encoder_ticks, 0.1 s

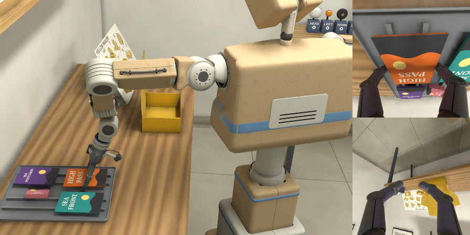R joints 79 64 -84 139 -55 -28 25, 378 -208 205, 50 40 -77, -63 78 0, 36, tips 0 -26 146, 0 26 147. L joints -12 96 -42 107 -35 -30 87, 183 628 25, 9 36 -93, -97 24 0, 100, tips 0 59 147, 0 -58 148. Torso joints 558. Base. Camera -1209 725 1048, 83 -26 -49, -28 -96 3
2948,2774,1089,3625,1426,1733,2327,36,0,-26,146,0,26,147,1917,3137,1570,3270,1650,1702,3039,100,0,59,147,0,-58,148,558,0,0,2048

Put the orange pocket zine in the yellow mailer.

2947,2775,1089,3624,1427,1733,2326,36,0,-26,146,0,26,147,1929,3208,1562,3337,1642,1717,3080,85,0,47,148,0,-41,148,558,0,0,2048
